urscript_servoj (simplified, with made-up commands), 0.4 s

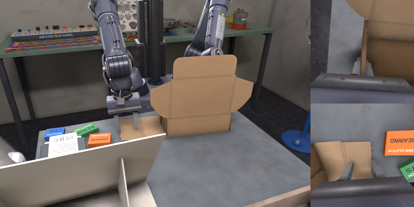R joints -17 31 -22 92 -6 58 5, 496 -223 15, 0 6 -100, -6 -100 -6, 50. L joints -32 24 -18 120 -69 18 71, 495 127 22, 58 -4 -82, -7 -100 0, 8. Torso joints 382. Base. Camera 1225 -286 495, -86 19 -47, 22 97 -1
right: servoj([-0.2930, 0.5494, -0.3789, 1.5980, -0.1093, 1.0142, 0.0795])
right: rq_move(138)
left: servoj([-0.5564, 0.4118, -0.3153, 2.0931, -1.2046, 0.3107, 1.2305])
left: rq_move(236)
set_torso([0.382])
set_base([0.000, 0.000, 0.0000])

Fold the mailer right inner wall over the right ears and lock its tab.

right: servoj([-0.3056, 0.5295, -0.3718, 1.5794, -0.1027, 1.0548, 0.0854])
right: rq_move(140)
left: servoj([-0.5851, 0.4335, -0.3641, 2.1006, -1.2847, 0.2684, 1.3209])
left: rq_move(241)
set_torso([0.381])
set_base([0.000, 0.000, -0.0003])
